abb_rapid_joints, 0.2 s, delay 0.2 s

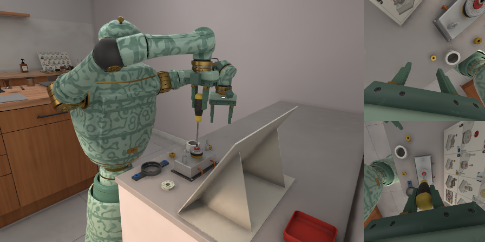R joints 134 -2 -97 67 -98 117 112, 500 52 250, -1 0 -100, 99 12 -1, 29. L joints 123 54 -98 113 141 -113 41, 472 247 142, 0 -1 -100, -81 -58 0, 64. Torso joints 224. Base. Camera 960 -550 447, -63 70 -32, 74 67 2
T_ROB_R: MoveAbsJ [133.8,-1.8,-96.9,66.7,-98.2,117.4,111.5], vmax, fine, tool0;
T_ROB_R: g_MoveTo 28.8;
T_ROB_L: MoveAbsJ [123.4,54.3,-98.3,113.1,141.2,-113.1,40.9], vmax, fine, tool0;
T_ROB_L: g_MoveTo 64.2;
Set_torso [224.4];
Set_base [0.0,0.0,0.0];

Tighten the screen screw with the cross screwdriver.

T_ROB_R: MoveAbsJ [132.3,-1.5,-95.3,67.2,-100.6,118.2,163.5], vmax, fine, tool0;
T_ROB_R: g_MoveTo 19.1;
T_ROB_L: MoveAbsJ [123.4,54.2,-98.3,112.9,141.2,-113.1,40.8], vmax, fine, tool0;
Set_base [0.1,-0.2,0.0];
